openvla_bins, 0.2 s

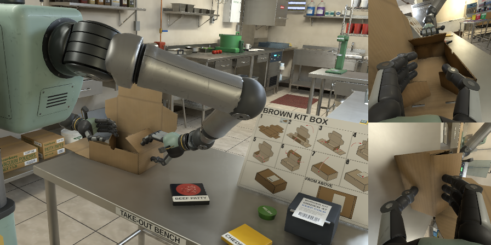R -122 103 1234, -80 22 55, -31 -95 -8, 50, tips 0 -34 145, 23 34 147, 0 34 147, -23 33 147. L -307 49 1338, 86 25 -45, -51 46 -73, 52, tips 0 36 145, 23 -34 147, 0 -34 146, -23 -35 147. Base. Camera 546, 5 -95 -30

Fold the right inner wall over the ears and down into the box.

124 131 132 110 137 96 97 128 128 128 128 128 128 128 128 128 128 128 128 128 128 128 128 128 128 116 128 128 128 128 128 128 128 128 128 128 128 127 128 128 128
